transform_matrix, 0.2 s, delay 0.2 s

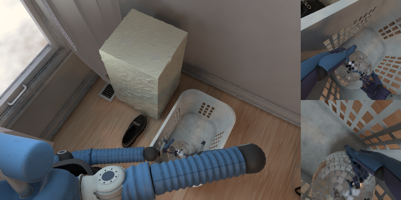R 271 -647 115, 59 53 -61, -48 -37 -79, 33, tips 78 100 98, 33 142 128, 6 154 134, -22 145 128. L 266 -597 210, -39 -82 -43, -60 -13 79, 48, tips 78 -101 98, 36 -158 114, 9 -169 122, -25 -160 115. Camera 19 -392 1713, 40 -8 -91, -26 -97 -2
right matrix: 0.644 -0.485 0.592 0.271 -0.764 -0.368 0.530 -0.647 -0.039 -0.793 -0.607 0.115; gripper: 0.033; thumb: 0.078 0.100 0.098; index: 0.033 0.142 0.128; middle: 0.006 0.154 0.134; ring: -0.022 0.145 0.128
left matrix: 0.698 -0.600 -0.392 0.266 -0.565 -0.125 -0.815 -0.597 0.440 0.790 -0.426 0.210; gripper: 0.048; thumb: 0.078 -0.101 0.098; index: 0.036 -0.158 0.114; middle: 0.009 -0.169 0.122; ring: -0.025 -0.160 0.115

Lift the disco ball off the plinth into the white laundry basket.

right matrix: 0.651 -0.480 0.589 0.271 -0.758 -0.371 0.536 -0.648 -0.039 -0.795 -0.605 0.113; gripper: 0.048; thumb: 0.078 0.100 0.099; index: 0.036 0.158 0.114; middle: 0.006 0.169 0.121; ring: -0.024 0.159 0.115
left matrix: 0.701 -0.575 -0.422 0.264 -0.564 -0.084 -0.822 -0.596 0.437 0.814 -0.383 0.212; thumb: 0.077 -0.101 0.099; index: 0.037 -0.164 0.106; middle: 0.004 -0.167 0.125; ring: -0.025 -0.167 0.107
